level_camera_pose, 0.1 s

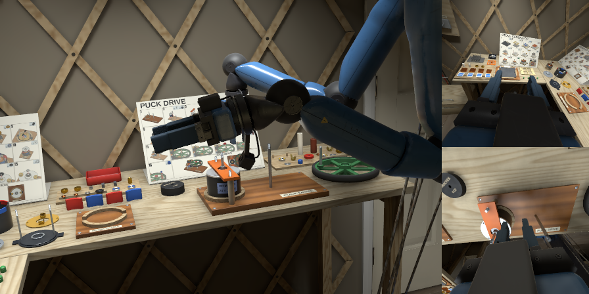R 32 360 1414, -1 100 0, 94 1 33, 30. L -114 187 772, -98 20 -9, -10 0 100, 56. Base. Camera 531, -2 26 97, 100 7 0
R508590603499600500594501533030 L472547443402520491490500600056 B500500500

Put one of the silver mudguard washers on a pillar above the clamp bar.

R515594613500600500593500537030
